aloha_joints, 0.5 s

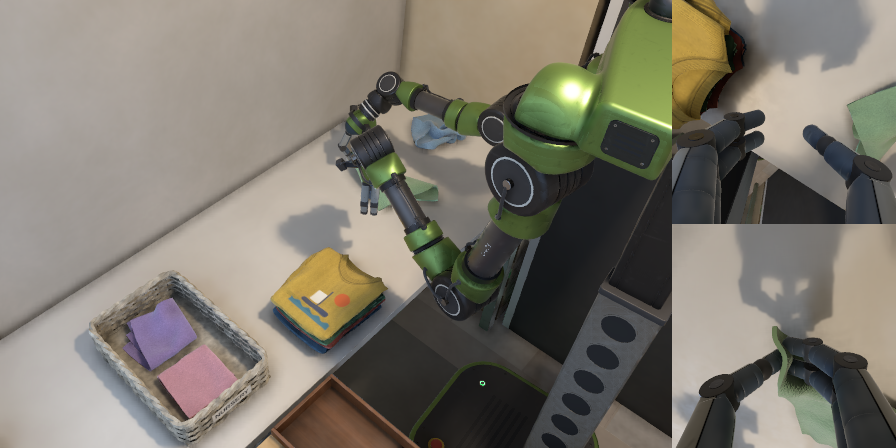R joints 3 34 51 49 -66 104, 717 -157 871, 9 17 -98, -50 -85 -19, 0, tips 0 -4 141, 12 7 144, -12 7 144. L joints -14 6 118 27 -92 144, 490 65 993, 0 0 -100, 52 -86 1, 37, tips 0 27 146, 12 -27 147, -12 -27 147. Torso joints 687. Base. Camera -140 978 2050, 44 -54 -72, -77 -64 1
[-0.248, 0.102, 2.051, 0.472, -1.604, 2.512, 0.29, 0.000, 0.027, 0.146, 0.012, -0.027, 0.147, -0.012, -0.027, 0.147, 0.058, 0.600, 0.892, 0.861, -1.160, 1.821, 0.00, 0.000, -0.004, 0.141, 0.012, 0.007, 0.144, -0.012, 0.007, 0.144, 0.687, 0.000, 0.000, 0.000]

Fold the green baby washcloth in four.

[-0.248, 0.102, 2.051, 0.472, -1.604, 2.513, 0.30, 0.000, 0.027, 0.146, 0.012, -0.027, 0.147, -0.012, -0.026, 0.147, 0.060, 0.615, 0.847, 0.883, -1.118, 1.804, 0.00, 0.000, 0.017, 0.128, 0.012, -0.012, 0.134, -0.012, -0.009, 0.135, 0.687, 0.000, 0.000, 0.000]
